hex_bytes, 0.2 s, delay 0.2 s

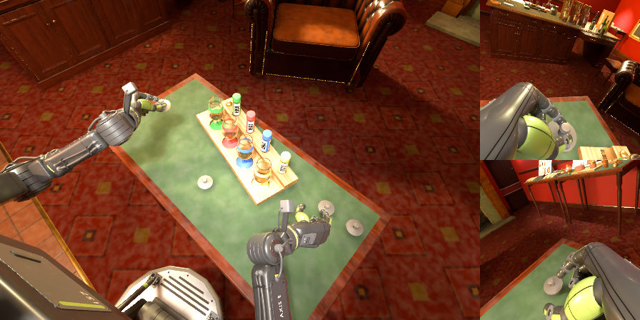R 213 667 255, 24 59 77, 96 -1 -30, 26, tips 15 18 125, 16 74 126, 6 43 74, -10 40 66, -21 39 59. L -245 580 576, 59 58 56, 69 0 -73, 4, tips 15 -32 124, 16 -58 126, 7 -45 64, -10 -43 57, -22 -41 52. Base. Camera 1578, 1 85 53, 100 -1 0

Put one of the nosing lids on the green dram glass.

770A0085672A81389AC3C8017BC80D7F386981780080082080080082680D80080D9448CF9D077E80B86FFF38017D97F180182A7F1800800800800800800800800800800800800
